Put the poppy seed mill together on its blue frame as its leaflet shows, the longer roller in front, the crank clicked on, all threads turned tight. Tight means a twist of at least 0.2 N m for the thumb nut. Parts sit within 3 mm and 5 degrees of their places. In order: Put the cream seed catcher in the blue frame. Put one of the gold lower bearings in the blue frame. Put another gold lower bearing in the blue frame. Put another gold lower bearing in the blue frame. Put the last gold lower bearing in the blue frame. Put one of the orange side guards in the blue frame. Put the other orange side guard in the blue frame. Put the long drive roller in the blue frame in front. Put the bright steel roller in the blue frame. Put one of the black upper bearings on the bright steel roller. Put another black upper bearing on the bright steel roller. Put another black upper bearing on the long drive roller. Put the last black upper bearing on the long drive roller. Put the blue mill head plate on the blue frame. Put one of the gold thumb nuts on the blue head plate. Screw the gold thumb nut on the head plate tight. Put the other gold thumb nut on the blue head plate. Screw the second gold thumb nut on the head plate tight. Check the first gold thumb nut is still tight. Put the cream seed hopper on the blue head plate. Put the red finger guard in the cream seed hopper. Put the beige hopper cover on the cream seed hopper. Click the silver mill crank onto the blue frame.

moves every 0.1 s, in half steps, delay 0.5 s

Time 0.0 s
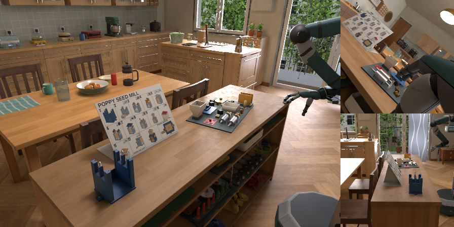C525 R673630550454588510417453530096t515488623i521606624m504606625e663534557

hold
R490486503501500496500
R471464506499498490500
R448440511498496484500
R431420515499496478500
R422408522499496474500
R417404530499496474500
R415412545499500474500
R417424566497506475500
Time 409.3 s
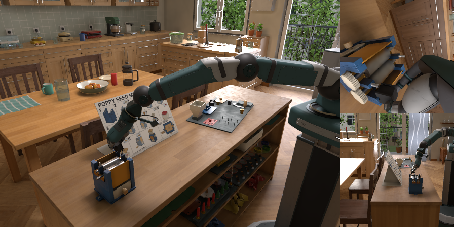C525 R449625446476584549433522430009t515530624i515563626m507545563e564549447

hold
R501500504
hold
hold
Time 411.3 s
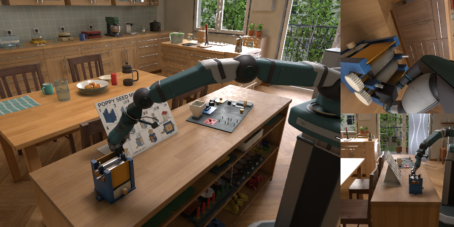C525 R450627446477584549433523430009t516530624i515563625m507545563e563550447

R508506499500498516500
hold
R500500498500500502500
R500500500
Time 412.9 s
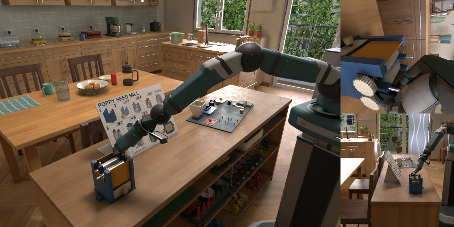C525 R451634446455575548429504429009t513529624i515563625m507545563e566541447

Rt500498500i500502500
R500502500t500496500i500504499
Rt500496500i500504499
Rt500498500
Ri500503501
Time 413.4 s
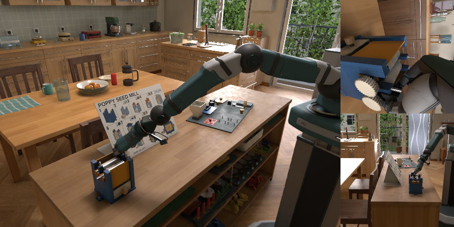C525 R451634446455575548429504429010t513529624i515563626m507545563e565541447

hold
R500490500
R500474500
R500454500i500502499m500499502
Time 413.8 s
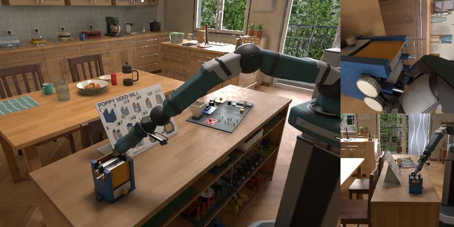C525 R451635446456575548429504429016t513525624i515567625m507545563e565542447

R500442500t501499500i500501499m500499506
R500442500t502499501m500498507
R500450500m500499507
R500468502m500500505
R500488502m500501504
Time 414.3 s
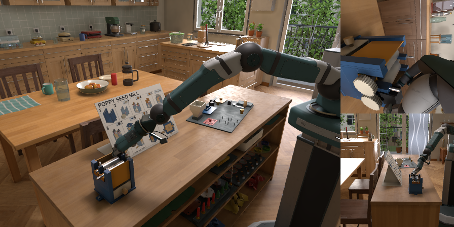C525 R451632446456575548429504429017t513525624i515569626m507545563e566540447

hold
hold
hold
R505500505489510505500
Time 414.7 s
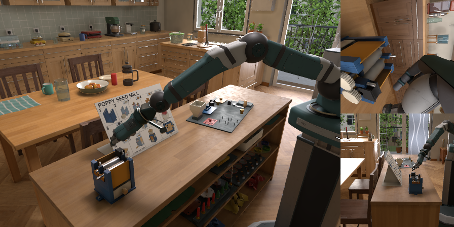C525 R451620446456575548429504429018t514524624i515570625m507542570e569532447

R511502509477520509500
R515504512466526514500
R516506514459532519500
R519508513455532520500
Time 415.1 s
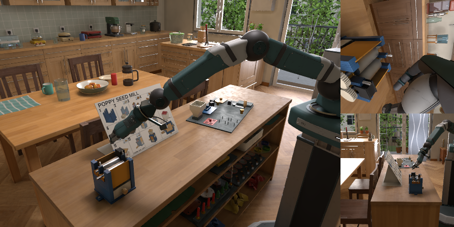C525 R451619446456575549429504429018t515524625i515570625m507543574e569531447

R521508513453530520500
R522508517451530520500
R522508519451528520500
R522510517451526520500
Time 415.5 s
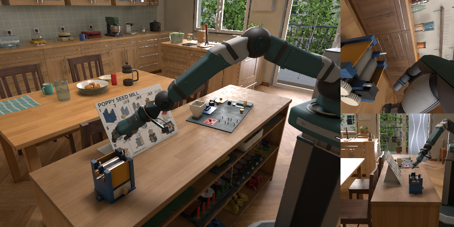C525 R454620448457581540419485443018t515524625i515570625m507543574e570529448

R522510517449524520500
R520512519449522522500
R520520519451520522500
R517548512459514517500
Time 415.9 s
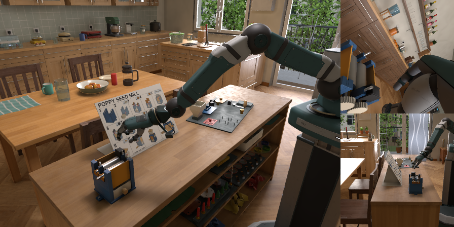C525 R458622451451585520414456474018t515524625i515570625m507543574e571527451

R509574505474508511500
R498580500487504506500
R493570493496500503500
R491546489
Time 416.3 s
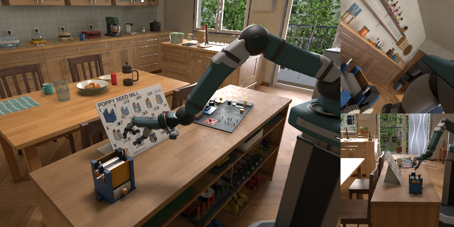C525 R462624453439579498421440509018t515524625i515570625m507543574e570528453

R491526489502498500500
R493512491
R493502493
hold
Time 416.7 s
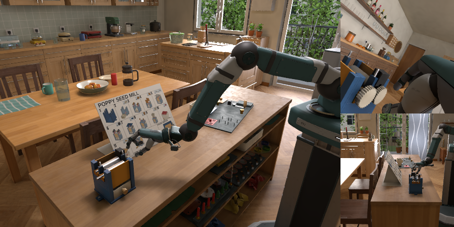C525 R463638454433573487426437524018t515524625i515570625m507543574e566541455

R498500498500500500500i500500501
hold
hold
R509488509503502496500
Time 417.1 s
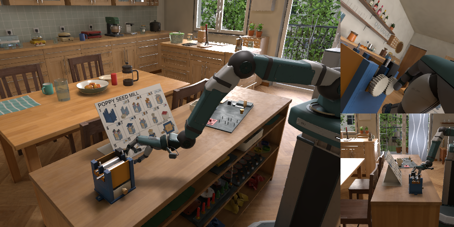C525 R462643452433573487426437523018t515524625i515570625m507543574e564548454

R518472518505502491500
R514446518513498477500
R506424513519494464500
R505416511522492458500
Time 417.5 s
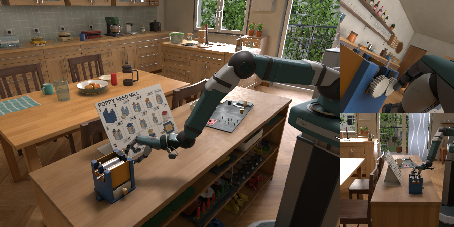C525 R461643451433573487426437523018t515524625i515569626m507543574e564548454

R505420511521490460500
R505436507516492468500
R503454504511494477500
R502476502506496489500
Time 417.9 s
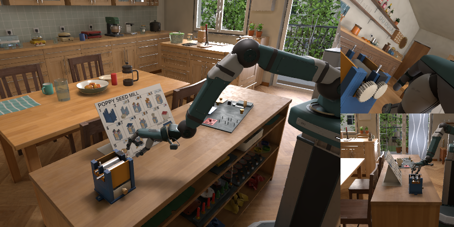C525 R464635455442581492419444518018t515524625i515570626m507543574e566539455

hold
hold
R498500500
R499500504t500498500i500502500
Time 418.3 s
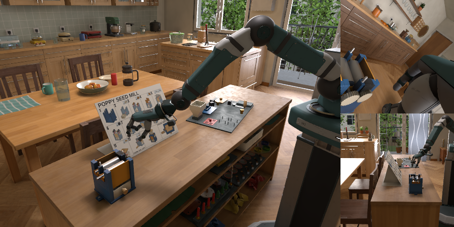C525 R466620457466594501406466506018t515524625i515570626m507543574e574521455

R509498523504500499500
R518494547510498497500
R527488572519498496500
R534486595523498493500
R536484608525498491500
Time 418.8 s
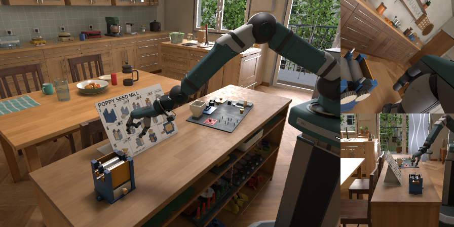C525 R466618457468595502405468505018t515524625i515570626m507543574e576518455

R540484614525498491500
R541484616525500491500
R541484618526500489500
R541484618526498487500
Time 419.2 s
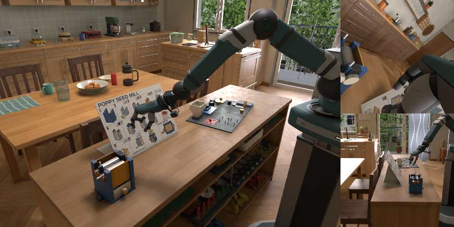C525 R471617470471595512404470501021t515522625i515572626m507543574e578516458

R541486618524498487500
R541486618524498487500
R543484621524498487500
R542484623522498487500
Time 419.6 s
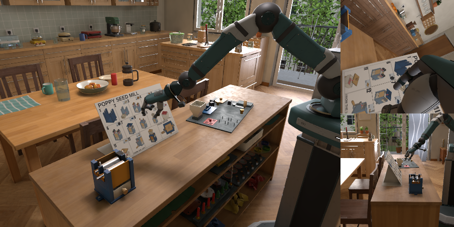C525 R480613495477593529403477495021t515522625i515572626m507543574e583511467

R541484620522498485500
R541486618520498484500
R543486617520498484500
R540488610518496484500
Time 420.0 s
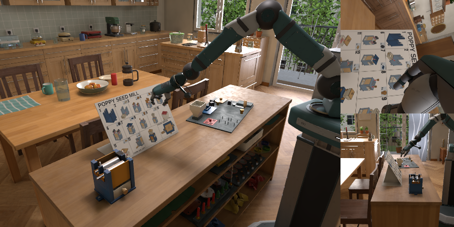C525 R489610521485588546401488490021t515522625i515572626m507543574e587509475

R535488599516496486500
R528490576511498489500
R521494553509498491500
R511496528
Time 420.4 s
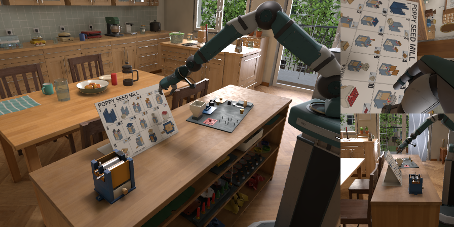C525 R498606547494581559401501487021t515522625i515572626m507543574e591510484

hold
R502500502
hold
B500500499
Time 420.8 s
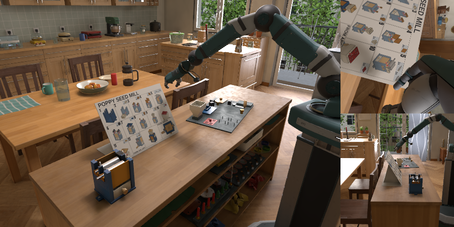C525 R505604566500574567402513485021t515522625i515572626m507543574e593513491

R500500498 B500500493
B500500482
B500500470
R502500502 B500500458
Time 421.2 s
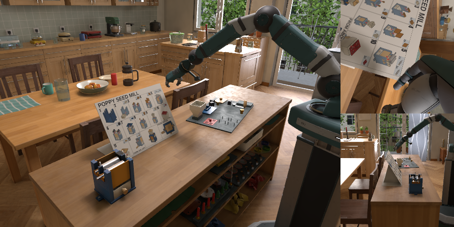C525 R506603568500573568402514485021t515522625i515572626m507543574e593514493

B500500448
B500500439
R500500500 B500500433
B500500428
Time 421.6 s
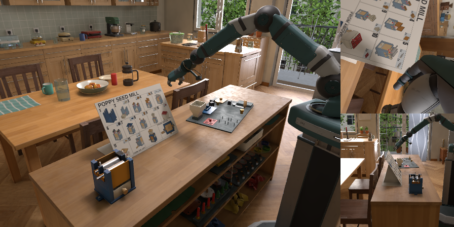C525 R510603574503573568402514489021t515522625i515572626m507543574e594513494

R502500502 B500500425
B500500423
B500500425
B500500429
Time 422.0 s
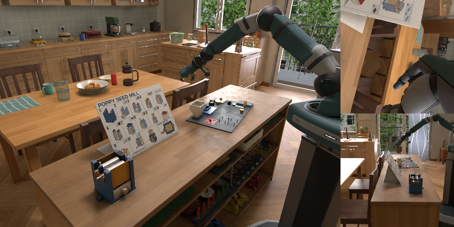C525 R531603597514573567401514505021t515522625i515572626m507543574e601513504

B500500434
R500498498 B500500441
B500500451
R498500500 B500500461
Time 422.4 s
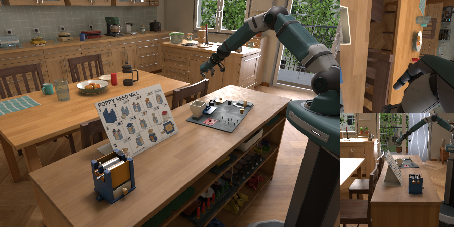C525 R567604623529573562405514528021t515522625i515572626m507543574e612514517

R498500500 B500500473
R498500500 B500500485
R498500498
hold
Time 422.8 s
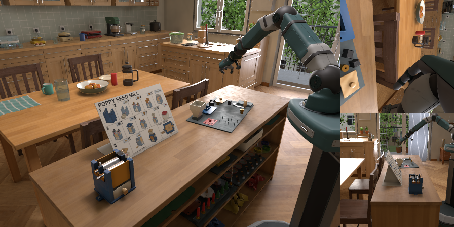C525 R600603638540573555412514546021t515522625i515572626m507543574e625513525

R500498500
hold
hold
hold
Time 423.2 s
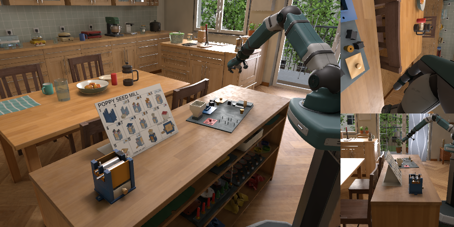C525 R613603642544573552416514552021t515522625i515572626m507543574e631514528

R499522506
R496548514
R495572522
R495588526
R492602527
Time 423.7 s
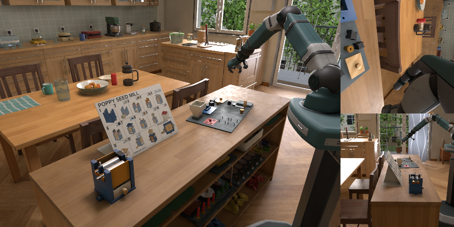C525 R612603642544573552416514552021t515522625i515572626m507543574e631513528

R492606529
R492600527
R493588523
R494566517
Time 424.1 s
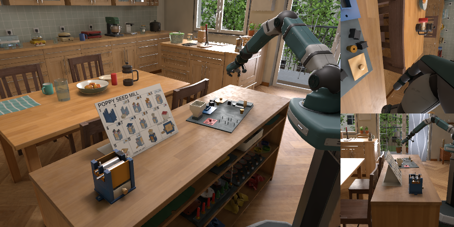C525 R612613645544573552416514552021t515522625i515572626m507543574e630520532

R494546511
R495524505
hold
hold
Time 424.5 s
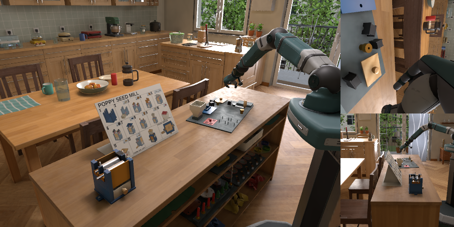C525 R611635651544573552416514552021t515522625i515572626m507543574e628539541

hold
hold
hold
R502524498
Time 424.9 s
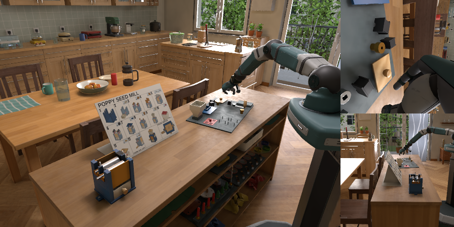C525 R610646654544573552416514552021t515522625i515572626m507543574e628551543

R504548497
R504556497502500500500
R502550498
R500540498
R498528498
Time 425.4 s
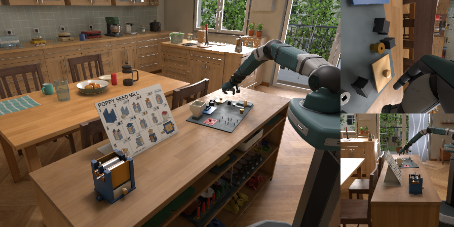C525 R610646654544573552416514552021t515522625i515572626m507543574e627551543

R498516498
hold
hold
hold
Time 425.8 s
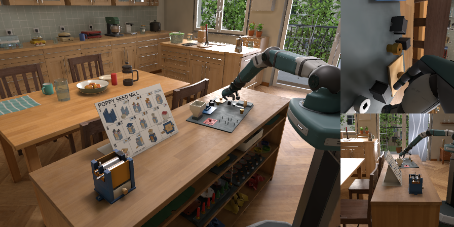C525 R611658653544573552416514552021t515522625i515572626m507543574e628559544

hold
Rt501507500i500493500
hold
Rt500506500i500493500
Rt500505500i501493500
Rt500500499i501493500
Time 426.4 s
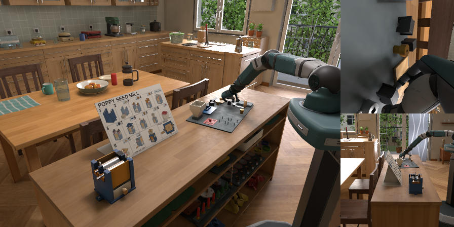C525 R610661653544573553416513552021t515522625i515572626m507543574e627563544

Rt500504498i500495498
Rt501509498i501492497m500500498
Rt501513497i501490496m500500497
R500496500m500500497
